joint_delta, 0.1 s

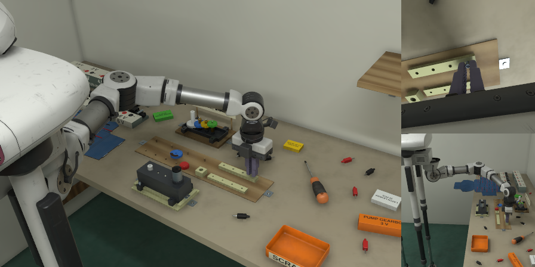R joints -16 93 103 83 85 78 123, 771 -238 38, -1 -1 -100, -14 -99 1, 8. Torso joints 643. Camera -229 -677 892, 72 44 -55, 49 -87 -6

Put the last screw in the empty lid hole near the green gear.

R486513492527493507488492
